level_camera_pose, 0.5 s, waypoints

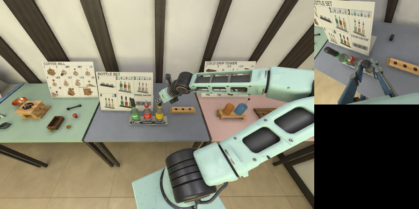R 19 512 501, -32 83 47, 83 0 56, 26. Base. Camera 730, 0 74 67, 100 0 0
R505628375468583547583500556026 B500500500

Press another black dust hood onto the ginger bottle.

R505631375469582547583500556015
